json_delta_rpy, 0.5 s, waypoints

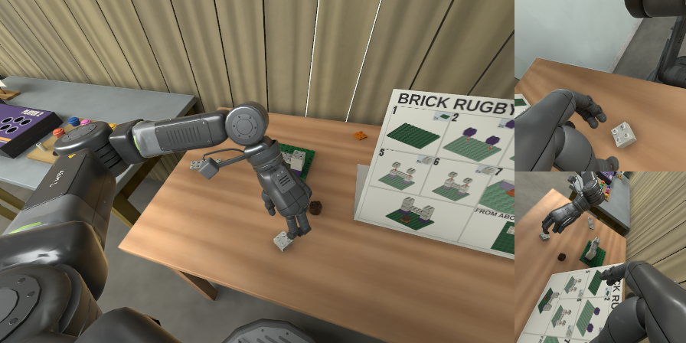R 543 -202 336, 0 0 -100, 1 100 0, 96, tips 15 -12 123, 24 106 124, 6 106 125, -10 40 66, -21 39 60. L 353 123 75, 0 0 -100, 38 92 1, 49, tips 15 -15 124, 23 -79 125, 6 -78 125, -10 -40 66, -21 -39 60. Base. Camera 147 39 503, 55 35 -76, 46 -88 -8

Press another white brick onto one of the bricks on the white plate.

{"right": {"position": {"x": 0.0, "y": -0.2, "z": -0.5}, "thumb": {"thumb_x": -0.1, "thumb_y": 0.5, "thumb_z": 0.1}, "index": {"index_x": -0.1, "index_y": 0.1, "index_z": -0.1}, "middle": {"middle_x": -0.1, "middle_y": -0.5, "middle_z": -0.1}, "ring": {"ring_x": 0.0, "ring_y": 0.1, "ring_z": -0.6}, "little": {"little_x": -0.6, "little_y": -0.2, "little_z": -0.6}}, "left": {"position": {"x": -16.0, "y": -10.2, "z": -12.1}, "rotation": {"roll": -0.1, "pitch": 0.3, "yaw": -0.9}, "thumb": {"thumb_x": 0.1, "thumb_y": 0.6, "thumb_z": 0.0}, "index": {"index_x": 0.0, "index_y": -0.2, "index_z": 0.0}, "middle": {"middle_x": 0.0, "middle_y": -0.1, "middle_z": 0.0}, "ring": {"ring_x": 0.0, "ring_y": -0.1, "ring_z": -0.4}, "little": {"little_x": 0.6, "little_y": 0.2, "little_z": -0.3}}, "base": {"forward": 0.0, "left": 0.1, "turn_left": 0.0}}
